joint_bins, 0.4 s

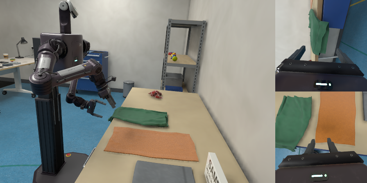R joints 32 60 -40 130 -76 -43 125, 446 -196 984, 51 10 -85, 19 -98 0, 42. L joints -25 26 -66 92 70 10 -66, 281 111 799, 97 -1 -25, -25 0 -97, 109. Torso joints 795. Base. Camera 711 -1271 1417, -11 95 -29, 99 13 6

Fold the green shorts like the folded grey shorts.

128 128 128 128 128 128 128 98 130 120 130 109 129 138 139 254 128 128 128 128
